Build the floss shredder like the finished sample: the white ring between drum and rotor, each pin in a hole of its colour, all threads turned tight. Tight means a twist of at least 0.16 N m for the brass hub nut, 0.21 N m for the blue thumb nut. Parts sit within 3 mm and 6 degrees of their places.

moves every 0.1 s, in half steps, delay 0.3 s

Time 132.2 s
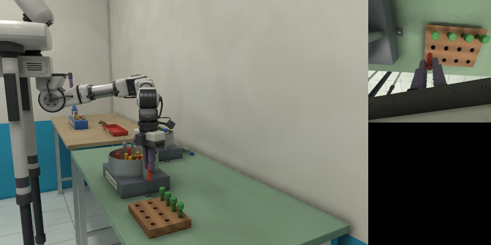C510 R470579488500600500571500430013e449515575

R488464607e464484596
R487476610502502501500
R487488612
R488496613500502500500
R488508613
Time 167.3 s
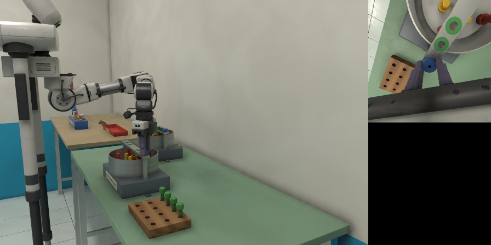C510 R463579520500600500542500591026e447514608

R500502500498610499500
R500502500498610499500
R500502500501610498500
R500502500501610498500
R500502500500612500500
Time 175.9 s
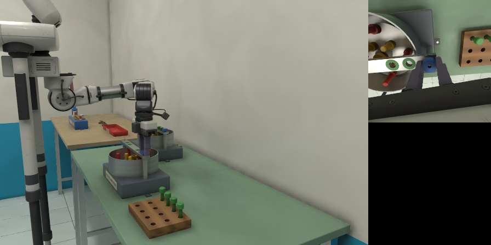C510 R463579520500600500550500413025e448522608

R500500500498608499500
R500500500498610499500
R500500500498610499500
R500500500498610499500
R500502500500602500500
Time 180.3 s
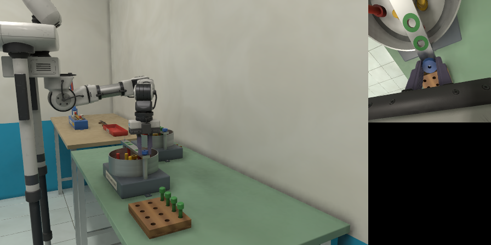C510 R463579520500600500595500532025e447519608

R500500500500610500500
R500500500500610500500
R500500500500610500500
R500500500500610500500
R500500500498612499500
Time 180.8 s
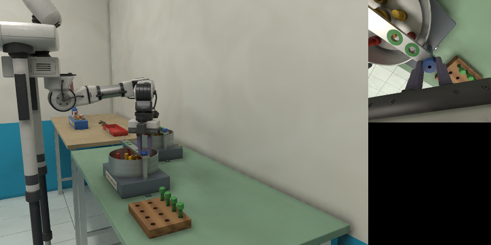C510 R463579520500600500596500473025e448521608

R500500500498612499500
R500500500498610499500
R500500500498610499500
R500500500498612499500
R500500500498602499500
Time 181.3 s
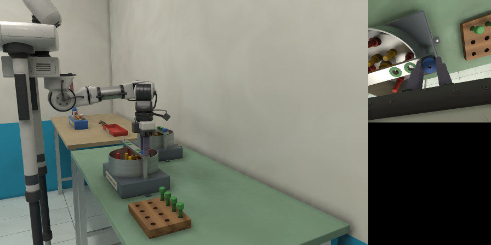C510 R463579520500600500530500405025e448524608

R500500500498586499500
R500500500500570500500
R499500502500556500500
R500500500500540500500
hold
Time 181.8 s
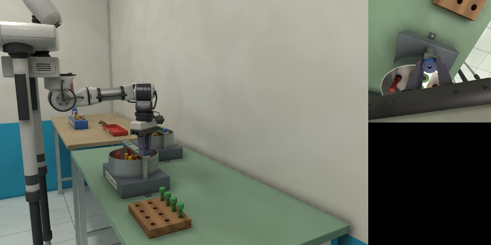C510 R463579520500600500445500416027e448526608

hold
hold
R500500500500502500511
hold
hold
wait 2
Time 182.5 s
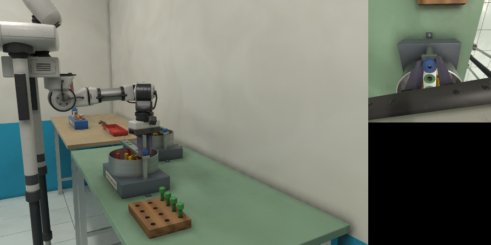C510 R463579520500600500424500435027e448526608

hold
R500488500
R500466500e499492502
R497446512500494500500
R492440531500484500500
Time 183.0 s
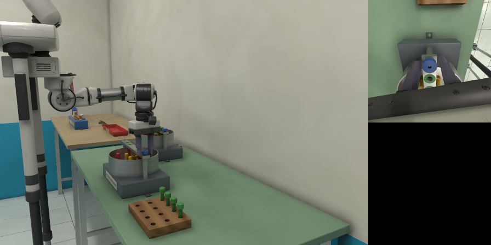C510 R463579520500600500424500435038e448526608

R486446558500468500500
R479460586500454500500
R475474603500446500500
R475484609500442500500
R475492609501442502500
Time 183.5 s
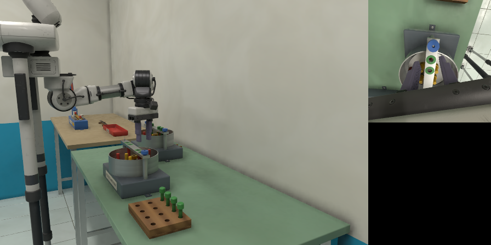C510 R461566528500600500435500424038e445521613

R474498611501442502500
R474500611499440502500
R475500609500440500500
R473502609502442501500
R473504609501442502500
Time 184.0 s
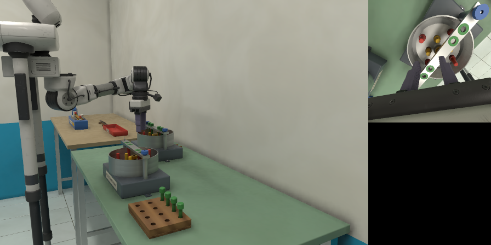C510 R454563556500600500482500402038e427519638

R475504609499442502503
R476504612500442500500e378490544
R474504611502442501500e373472534
R474504611502440501500e378478523
R475504609500440500503
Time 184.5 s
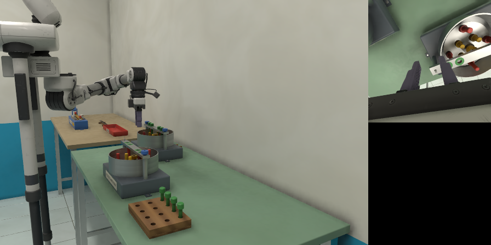C510 R447564585500600499534499406038e398521656

R475504609500442500500
R474504611502442501500
R474504611501442502500
R475504609500442500500
R475504609500442500500
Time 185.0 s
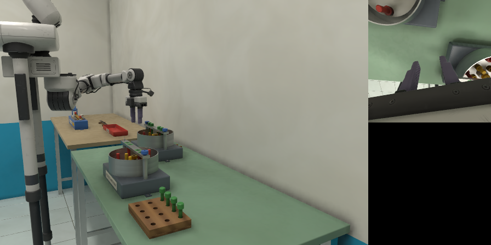C510 R440565614501600500578499437041e367518662

R474506611502440501500
R474506611502440501500
R474506611502442501500
R474506611500442500500
R475506609500442500500
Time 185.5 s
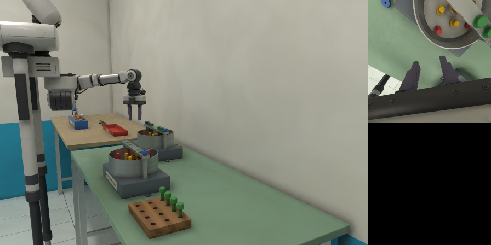C510 R433566642500600500599500486041e347519660

R475506609502442501500
R474508611502442501500
R473510611502442501500
R474512605502444501500
R477510595502448501500
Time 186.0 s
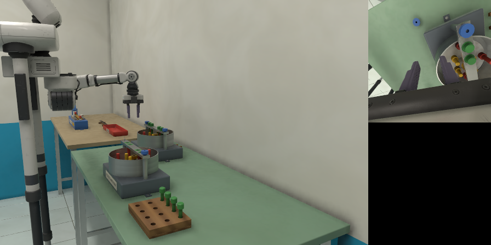C510 R426568671500600500593500538041e338519658

R482512576501460498500
R488514553501472498500
R494512529502484501500
hold
hold
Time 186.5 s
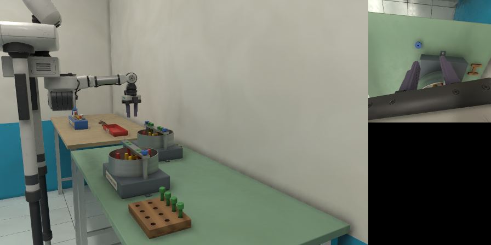C510 R420571695500600499567500574041e338520658

hold
hold
B497497500
B490490500
B481481500
B476476500
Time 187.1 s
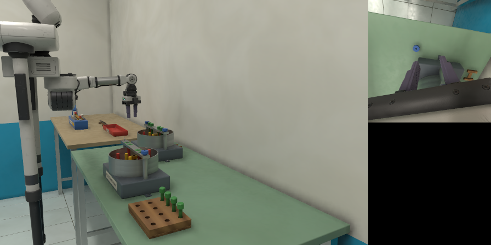C510 R419572697500600500564500577041e339520658

B477477500
B486485500
hold
hold
hold
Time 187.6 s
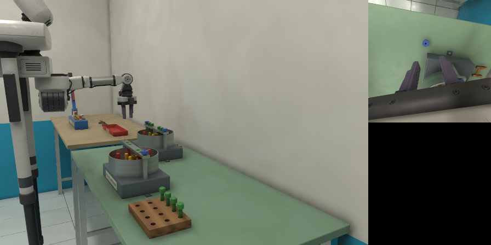C510 R414571685500600500564500577041e333520647

R500500500
hold
hold
hold
R500512500500482500500
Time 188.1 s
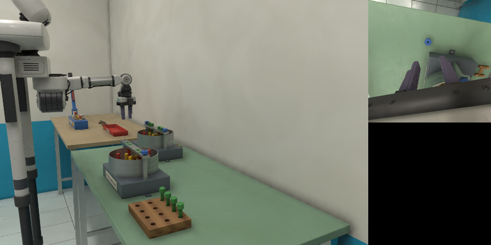C510 R414572684500600500564500577041e333520646

R498526499500460500500
R498544499500436500500
R499558502500420500500
R499564502500410500500
R498566499500408500500
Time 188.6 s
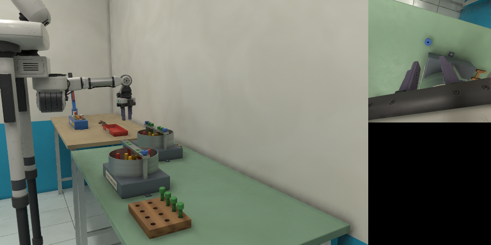C510 R414575684500600500553500585041e333521646

R498566499501408498500
R498566501501408498500
R498566501498408499500
R500566500500410500500
R500560500500416500500e501540498
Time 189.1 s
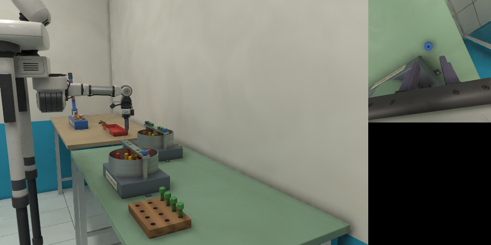C510 R413591684499600500478500598041e332528646

R500552500500428500500
R498540501501448498500
R500528500500466500500
R498514499500482500500
hold
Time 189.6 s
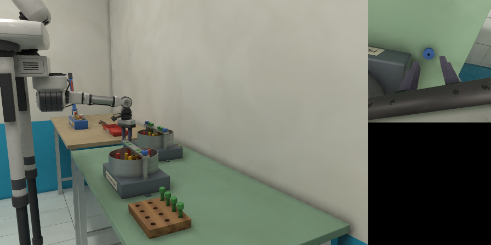C510 R413607684500600499417500555041e333537646

hold
hold
R497508497502502501500
R493520496
R495532497500502500500
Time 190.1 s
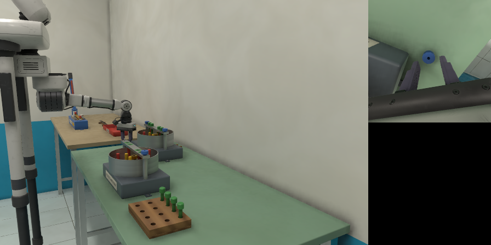C510 R413611684500600499409500541041e333539646

R498536499
R500526500
hold
hold
R500498500500500500475
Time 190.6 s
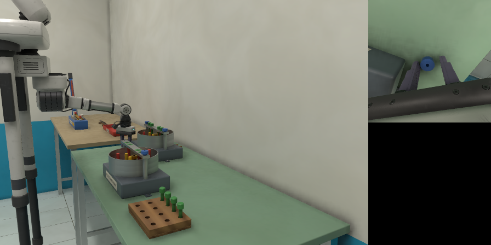C510 R412617684500600500409500542041e332541645

hold
hold
hold
hold
hold
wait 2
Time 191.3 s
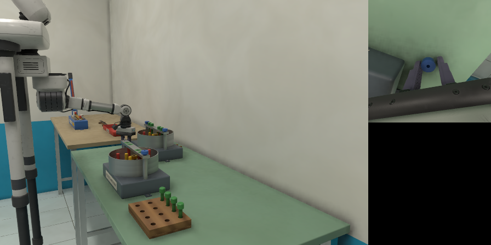C510 R412617684500600500409500542026e333542645

R501476498
R502450492500498500500
R503424480500496500500
R505412464500494500500
R511412445500490500500
R513422429498486499500
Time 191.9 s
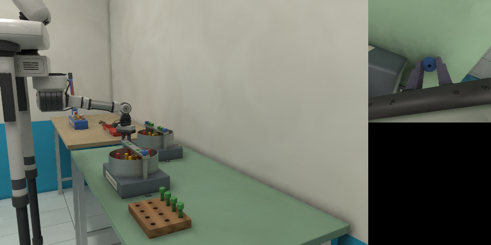C510 R412612683500600500409500542025e332539645

R516436415498484499500
R517448405498482501500
R519460399498482501500e500482500
R519466397498482499500e506488502
R520470396498480499500
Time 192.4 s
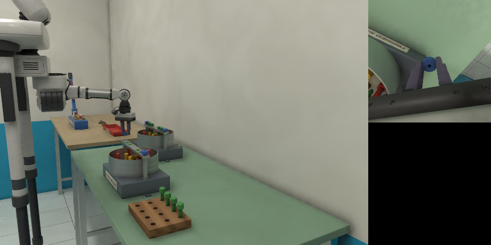C510 R415592668500600501405500533025e328528644

R520472396498480501500
R520472396498480501500
R520472396498482499500
R520472396500480500500
R520474396500480500500
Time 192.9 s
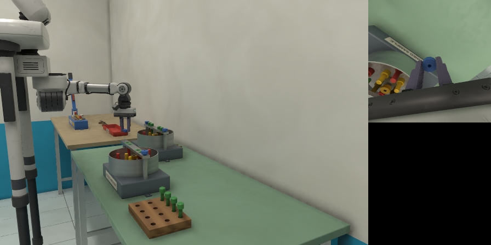C510 R420582642500600500401500516025e330523645

R520474396498480499500
R520476396498480501500
R520478394498480501500e573476507
R518480393498480499500
R518484393498480499500
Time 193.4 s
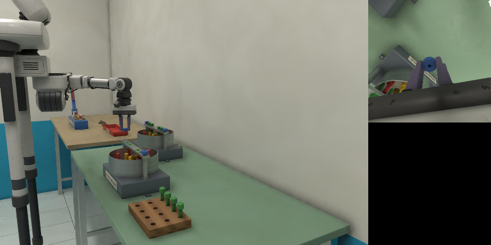C510 R425575615500600501400500498025e341516647

R519488397500480500500
R517498407499482502500
R514508423498486501500
R509518453498492499500
R504522478
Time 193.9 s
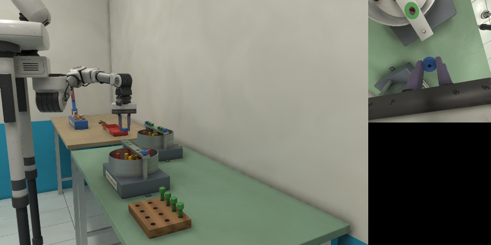C510 R430571587500600501402500480025e363507647

R500516494500498500500
hold
hold
hold
hold
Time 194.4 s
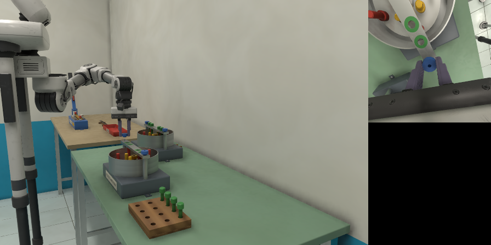C510 R432574576500600500404500474025e375505645

hold
R500502500500492500500e499504502
R500506500500486500500e499506504
R500510500
R500514500500496500500
R500516500
R500518500
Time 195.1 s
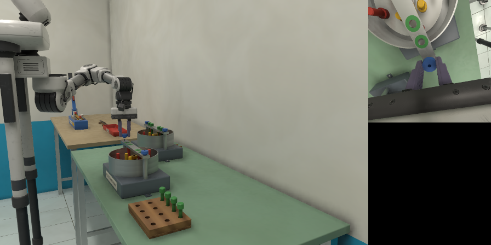C510 R432575576500600500405500468025e375505645

R502516501
hold
hold
R502506501500546500500
R502506501501592498500
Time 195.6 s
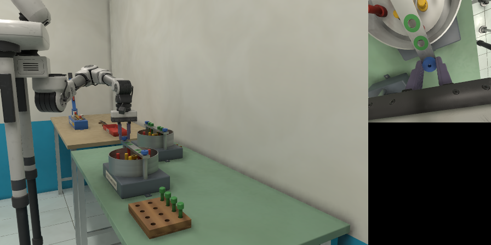C510 R432578576500600500406500467025e376506645

R502506501499614498500
R502506501498614499500
R502506501499616498500e502538507
R502506501499616498500
R500506500499616498500
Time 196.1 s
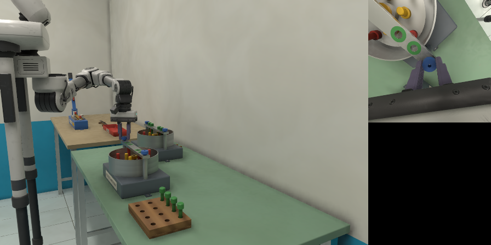C510 R432578576500600500402500517025e377510646

R500506500499616498500
R500506500498618499500
R500506500498616499500e503536505
R500506500498616499500
R500506500498616499500
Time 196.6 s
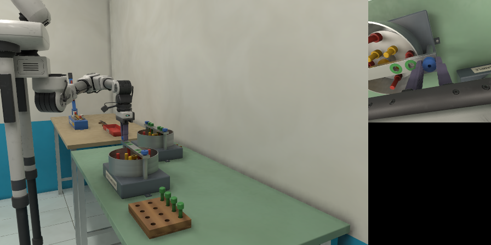C510 R432578576500600500464500593025e378517647

R500506500498616499500
R499506502498616499500
R499506502498616499500
R499506502498616499500e497532503
R499506502498618499500
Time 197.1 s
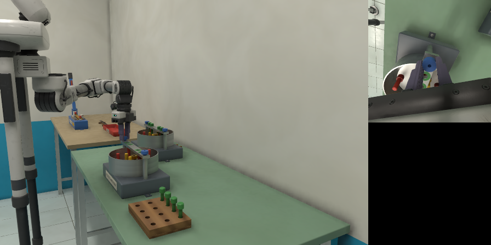C510 R432578576500600501561500579025e379523648

R499506502498618499500
R499506502498616499500
R499506502498616499500
R499506502498616499500
R499506502498616499500
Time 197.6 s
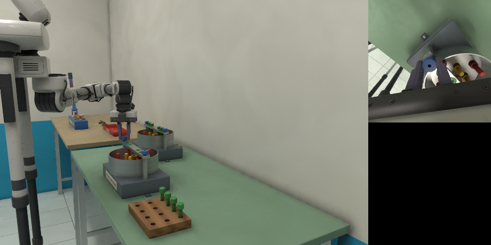C510 R432578576500600500599500488025e380529648

R501506502498616499500e496490499
R501506502498616499500
R501506502499616498500
R501506502498616499500
R502506501498616499500
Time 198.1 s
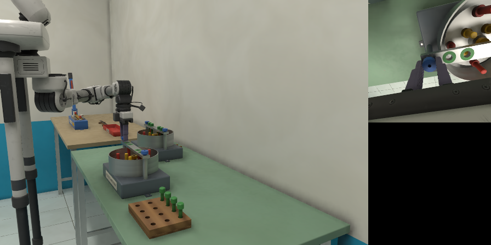C510 R432578576500600500541500409025e380531648

R502506501499608498500
R502506501498570499500
R502506501498530499500
hold
hold
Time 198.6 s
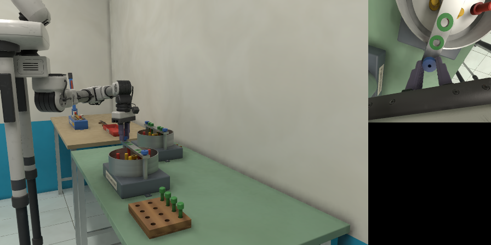C510 R432578576500600500445500417025e380534648

R500506500500500500510
hold
hold
hold
hold
hold
